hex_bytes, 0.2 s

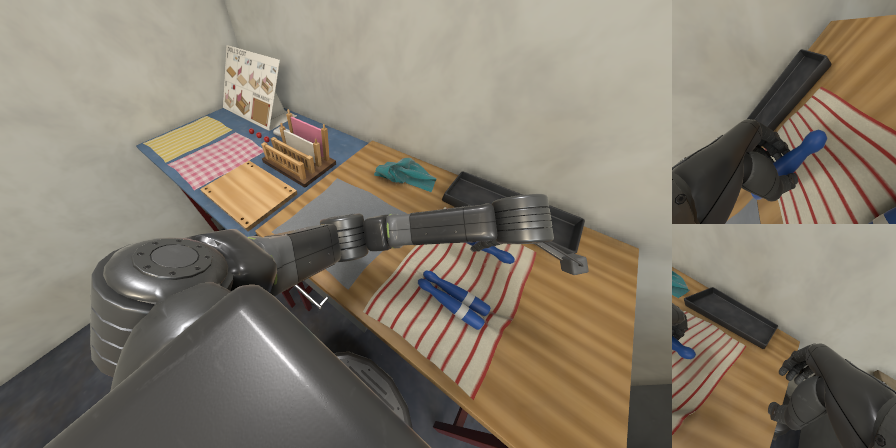R 518 342 107, -13 99 11, 65 0 76, 42, tips 15 18 124, 21 75 126, 4 75 126, -12 76 122, -27 78 109. L 335 473 305, -12 98 13, -72 0 -70, 20, tips 16 -26 124, 21 -61 126, 4 -62 126, -12 -62 121, -28 -57 109. Base. Head 40 49. Camera 1364, -3 79 62, 100 4 0

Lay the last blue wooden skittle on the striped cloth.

8007DA7EF7F38027FE8FE8008008008008008008008008008008008008008008008028217EC8087FB7FEF068008008008008008008008008008008008008008008005657C67FA800800
